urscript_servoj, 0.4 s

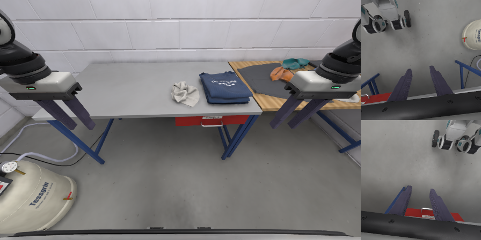R joints 113 69 -97 112 -77 100 -137, 398 -334 1032, 0 0 -100, -1 100 0, 50. L joints 114 67 -99 113 104 -99 47, 395 316 1032, 0 0 -100, -1 100 0, 50. Torso joints 360. Base. Head 0 48. Camera 149 0 1328, 67 0 -74, 0 -100 0
servoj([1.9641, 1.2027, -1.6877, 1.9515, -1.3433, 1.7476, -2.3874]) # right
rq_move(156) # right
servoj([1.9955, 1.1691, -1.7221, 1.9785, 1.8203, -1.7264, 0.8218]) # left
rq_move(156) # left
set_torso([0.360])
set_base([0.000, 0.000, 0.0000])
set_head([-0.0014, 0.8376])

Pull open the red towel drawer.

servoj([1.9514, 1.1902, -1.6901, 1.9396, -1.3515, 1.7232, -2.3453]) # right
rq_move(162) # right
servoj([1.9952, 1.1685, -1.7223, 1.9777, 1.8202, -1.7265, 0.8214]) # left
set_head([0.0000, 0.8371])
